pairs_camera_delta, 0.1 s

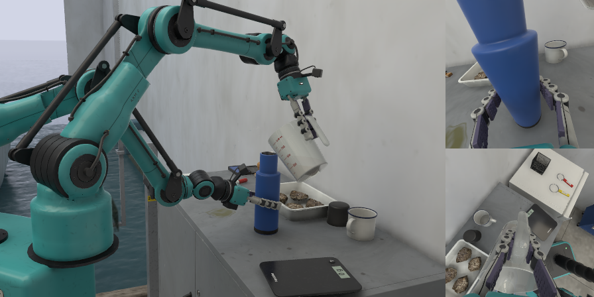R 243 -44 1254, 31 94 -15, -74 14 -65, 18. L 142 165 1421, 80 25 55, 51 21 -84, 72. Camera 590, 2 -97 -23

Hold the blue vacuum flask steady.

R: position x=-7 y=-3 z=+9 rotation rx=-3.2 ry=+0.7 rz=-3.1 grip=-18 | L: position x=+0 y=+0 z=+0 grip=-9
